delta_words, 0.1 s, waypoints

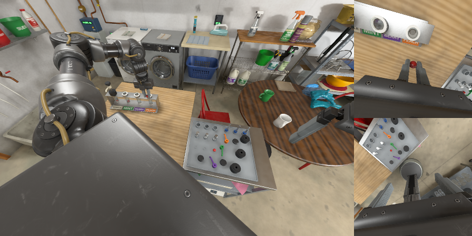R 303 230 81, 0 100 0, 75 0 -67, 110. L -200 539 596, 1 100 -1, 99 -1 -11, 17. Base. Head 42 53. Camera 1589, 0 80 60, 100 0 0

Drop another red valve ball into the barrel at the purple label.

R right 1 away 1 L left 80 up 10 away 60 tipaway 0 close 5 E498500
